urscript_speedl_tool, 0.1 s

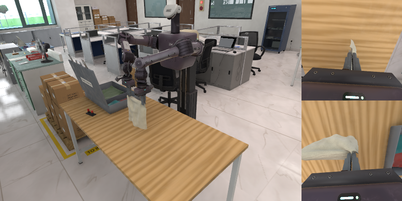R -196 613 1358, 0 100 -1, -65 0 76, 2. L -84 616 1208, 0 100 0, -76 0 -65, 2. Base. Camera 1674, -2 44 90, 100 5 0

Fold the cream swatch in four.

speedl(in_tool([-0.039, -0.005, 0.091, 0.00, 0.00, 0.00]), a=5) # right
rq_move(255) # right
speedl(in_tool([-0.005, -0.037, 0.094, 0.00, -0.06, 0.09]), a=5) # left
rq_move(255) # left
set_base([0.000, 0.000, 0.00])
